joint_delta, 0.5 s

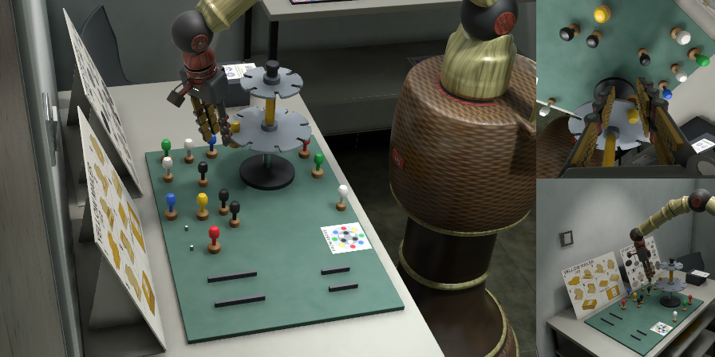R joints -4 33 26 67 -8 68 156, 667 14 173, -23 -14 -96, 53 -85 0, 34. Torso joints 256. Base. Camera 1055 1433 1146, -27 -76 -60, -95 31 4

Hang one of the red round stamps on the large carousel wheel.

R409606461398506534512500 B500500500
